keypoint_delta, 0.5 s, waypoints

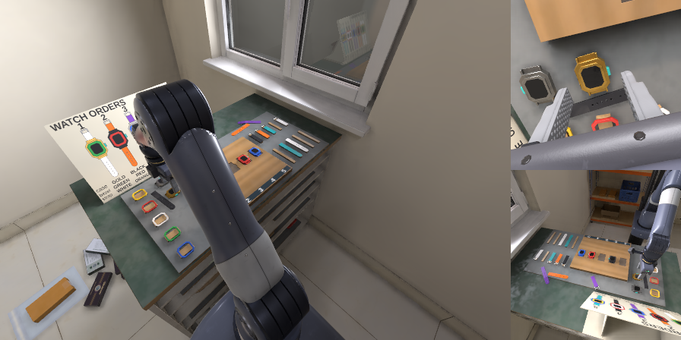R -300 607 510, 0 100 0, 77 0 -64, 56. Base. Head -43 46. Camera 1530, 0 72 69, 100 0 0

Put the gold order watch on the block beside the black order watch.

R499537502500500499501500500
